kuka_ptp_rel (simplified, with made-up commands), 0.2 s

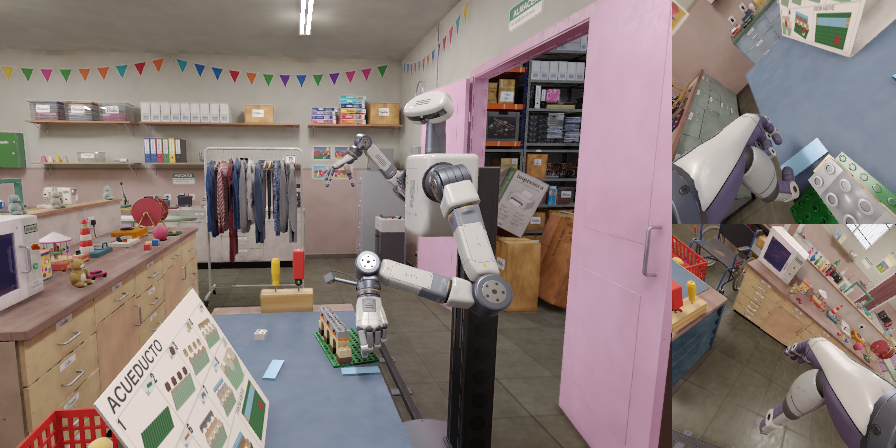R joints -44 73 89 122 92 -98 15, 339 -477 451, 0 0 -100, 100 0 0, 96, tips 15 -12 123, 21 106 124, 4 106 125, -13 107 122, -28 104 102. L joints -13 33 2 122 -4 -108 91, 352 433 64, 0 -2 -100, -7 -100 2, 23, tips 16 -21 106, 17 -73 108, 6 -44 74, -10 -40 66, -21 -39 59. Torso joints 800. Base. Camera 491 1399 522, -7 -99 -13, -100 7 0

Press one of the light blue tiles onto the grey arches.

R: PTP_REL {A1 0.01, A2 -0.07, A3 0.01, A4 0.01, A5 0.00, A6 0.00, A7 -0.05}
L: PTP_REL {A1 1.09, A2 -1.68, A3 -0.05, A4 -2.25, A5 -1.15, A6 -1.14, A7 1.99}
